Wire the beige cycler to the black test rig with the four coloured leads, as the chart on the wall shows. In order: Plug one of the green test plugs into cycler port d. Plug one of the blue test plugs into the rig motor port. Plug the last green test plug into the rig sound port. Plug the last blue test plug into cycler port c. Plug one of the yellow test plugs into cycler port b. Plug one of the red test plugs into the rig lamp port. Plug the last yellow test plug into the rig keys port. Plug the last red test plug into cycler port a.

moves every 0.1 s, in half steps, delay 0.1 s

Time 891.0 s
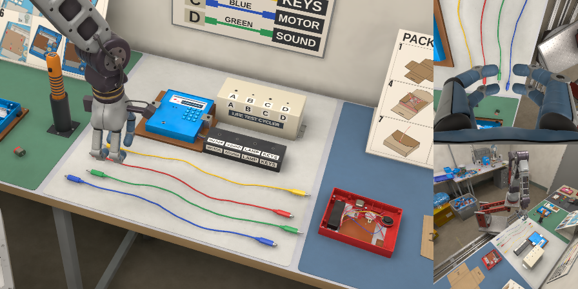C542 R463715472503600502476503403021t518482631i518519630m482519630r482481630e421574434

R483554525497518505500
R490536517498510503500
R492520509
R497510505
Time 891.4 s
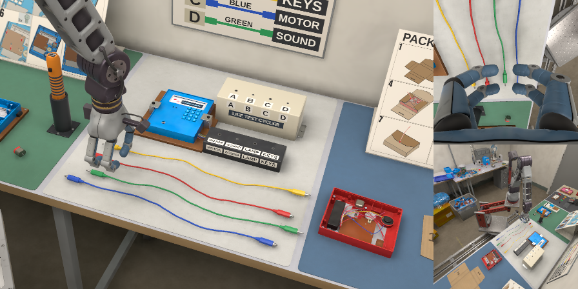C542 R460723476500600500467500406021t518482631i518519630m482519630r482481630e425578441

R499502502500500500500
R500500500
hold
hold
R491524504
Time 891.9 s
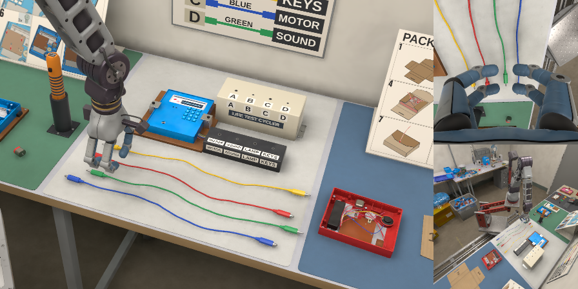C542 R460724476500600500467500406021t518482631i518519630m482519630r482481630e426579442

R481548507500498500500
R478562510
R480556506500498500500
R487548506
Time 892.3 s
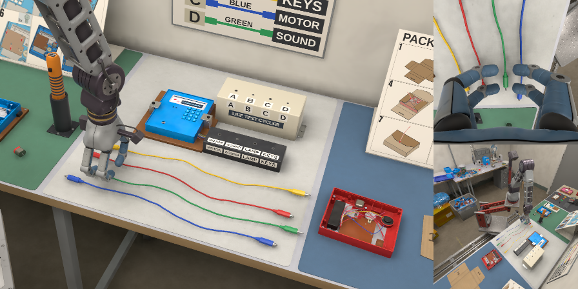C542 R456735478500600500468500405021t518482631i518519630m482519630r482481630e431585451

R495536501
R500524500
R500512500
R500506500
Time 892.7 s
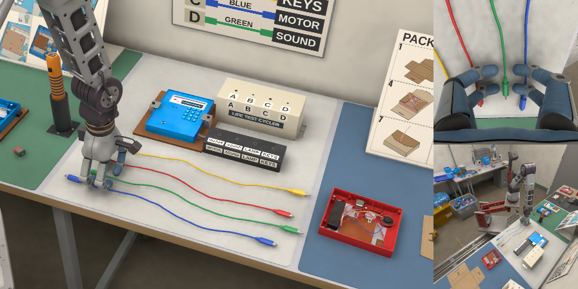C542 R455740478500600500468500405021t518482630i518519630m482519630r482482630e433588454

Rt500501500i500499500m500499500r500501500
Rt500504501i500496501m500496501r500504501
R500504500
Rt500504501i500496501m500496501r500504501
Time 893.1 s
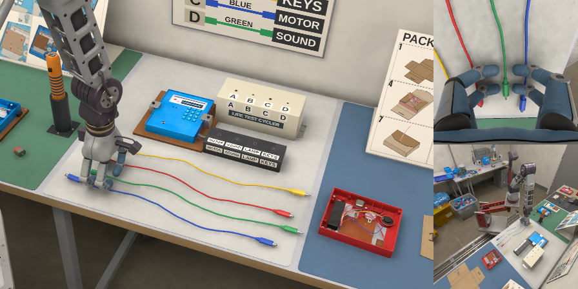C542 R455740478500600500468500405015t518485630i518516630m482516630r482484630e433588454

Rt500503500i500495500m500495500r500505500
Rt500503500i500495500m500495500r500505500
Rt500503500i500495500m500495500r500505500
Rt500503500i500495500m500500501r500499500
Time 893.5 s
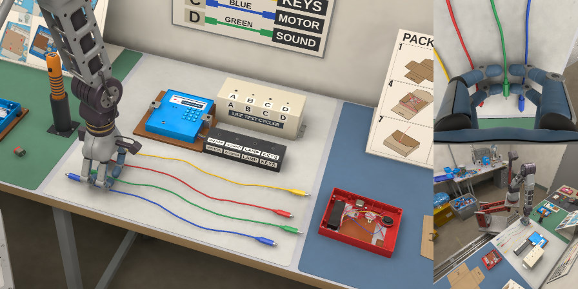C542 R455740478500600500468500405008t518488630i518512630m482513631r482487630e433588454

Rt500503500i500495500r500499500
Rt500503500i500495500m500501500
Rt500503500i500495500
Rt500504500i500495500
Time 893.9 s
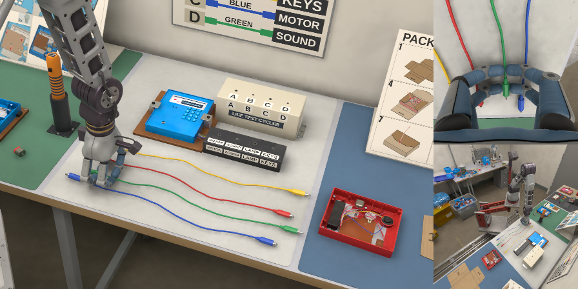C542 R455740478500600500468500405000t518491630i518507630m482513630r482487630e433588454

Ri500495500
Rt500502500i500499500
Rt500501499i500496498m500496499r500503499
Rt500503497i500493496m500493497r500507497
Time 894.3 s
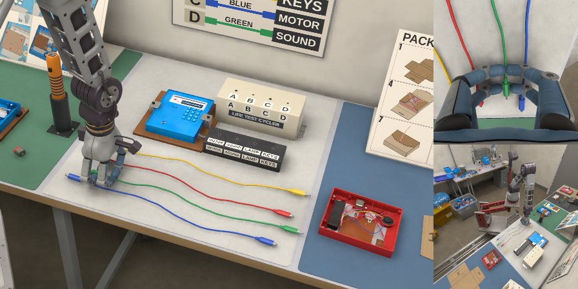C542 R455740478501600500468500405000t518492631i518507631m482514631r482486631e433588454

Rt500505497i500491495m500491496r500509496
Rt500505497i500491495m500492496
hold
hold
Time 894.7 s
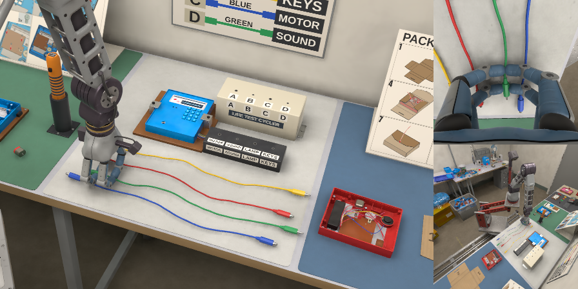C542 R455740478500600500468500405000t518492630i518506630m482512630r482488630e433589454

hold
hold
hold
R508496502503500499500
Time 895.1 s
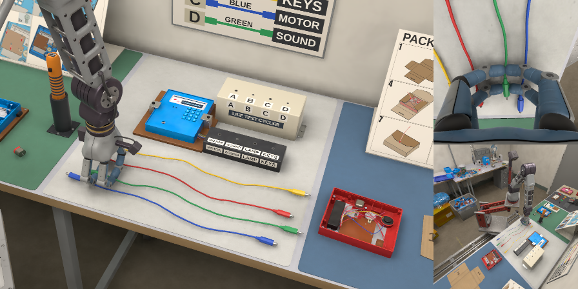C542 R455740478500600500468500405000t518492630i518506630m482512630r482488630e433589454

R516488508506500494500
R526476511511498490500
R533466515516496486500
R545456518519492481500
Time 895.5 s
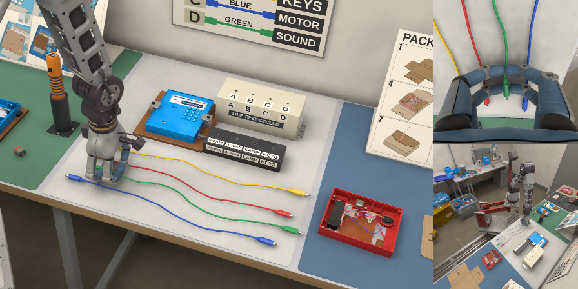C542 R459737480505600505469507405000t518492630i518506630m482512630r482488630e433587452

R554452523522490476500
R560450528522488471500
R566452531522488469500
R571456534518488467500
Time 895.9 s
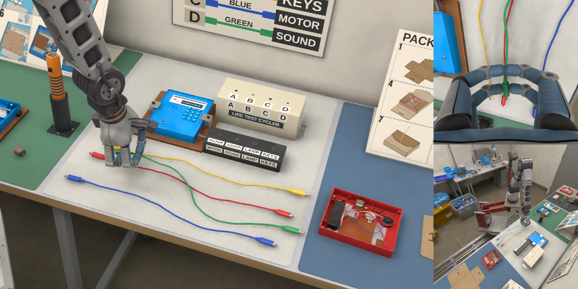C542 R471727486522595521480526406000t518492630i518506630m482512630r482488630e429582445

R575458534515488464500
R577464535512488465500
R576466537510488464500
R579470539509488463500
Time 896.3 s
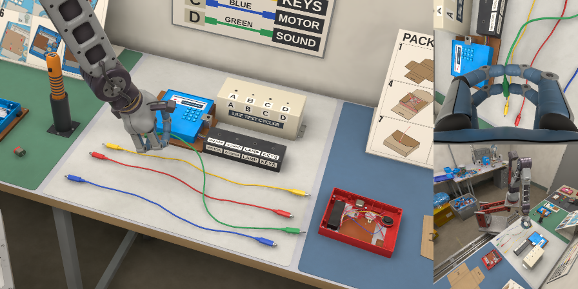C542 R489717495544583535498539408000t518492630i518506630m482512630r482488630e430581443

R579470539505490461500
R579472539502492462500
R578474541500492462500
R579476539500494462500
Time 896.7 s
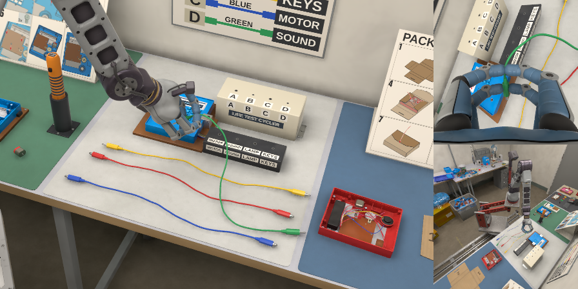C542 R505711502560570539513540409000t518492630i518506630m482512630r482488630e433584445

R579476539498494461500
R577476540496496460500
R577478540496498460500
R577480540495500459500
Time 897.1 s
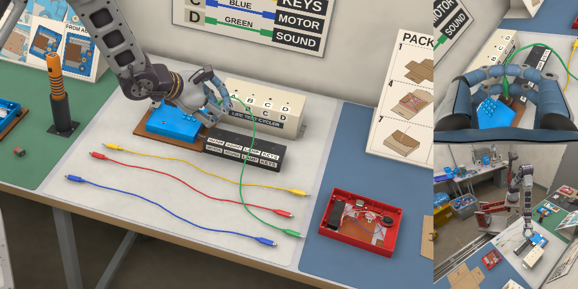C542 R522706510575552540527532409000t518492630i518506630m482512630r482488630e439590451

R577480540493500461500
R575482539492502463500
R574484536493504461500
R573488538493506461500
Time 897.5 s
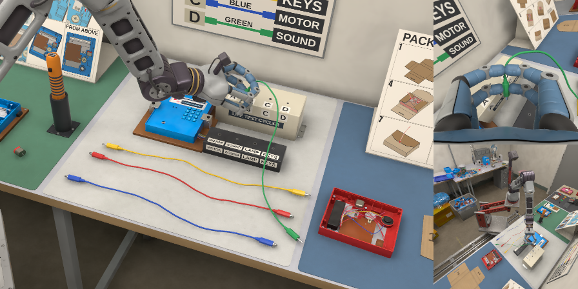C542 R538701518587532538533519408000t518493630i518506630m482512630r482488630e446599458

R571492537492508463500
R571498534491510464500
R567506529492512467500
R552514522497510475500
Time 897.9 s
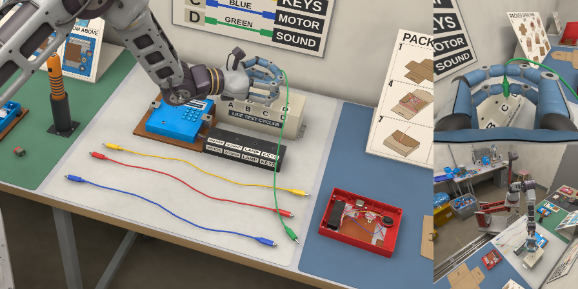C542 R553699525595510531530505405000t518493630i518506630m482512630r482488630e453614466

R537518516499506483500
R525518508499504490500
R518516504
R511508502
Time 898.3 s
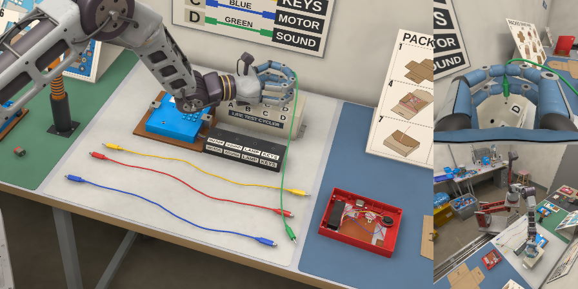C542 R561702528597500526526500403000t518493630i518506630m482512630r482488630e458626471

hold
hold
hold
hold
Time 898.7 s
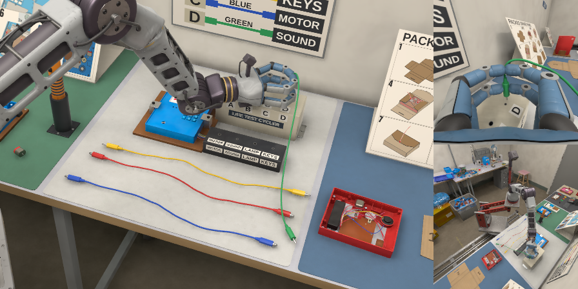C542 R562703528597500526526500403000t518493630i518506630m482512630r482488630e459628471

R499506502503500499500
R499512502504500500500
R502514501504500500500
R502512501505500499500
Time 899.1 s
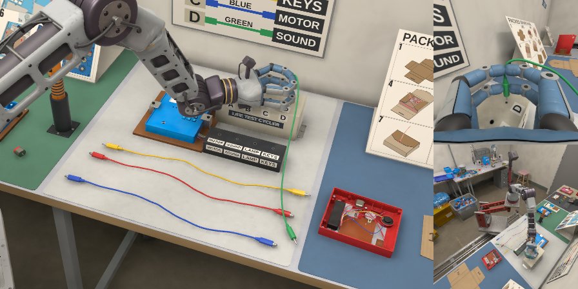C542 R562705528597500526526502403000t518493630i518506630m482512630r482488630e459629472

R502512501504500500500
R502510501
R503506499
R503510499
